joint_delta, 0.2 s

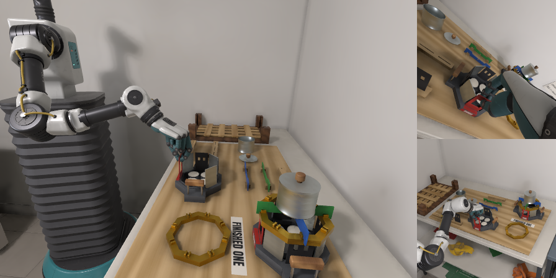R joints 7 42 99 21 -65 27, 494 -488 101, 10 -9 -99, 94 -33 12, 0, tips 15 40 124, 23 51 125, 6 53 124, -10 42 56, -22 42 51. Torso joints 423. Base. Camera 454 -1105 391, 20 92 -35, 98 -20 1

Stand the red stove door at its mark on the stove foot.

R494506494513514505500t502517493i497490495m500494497r500500501l500500500 B500500500
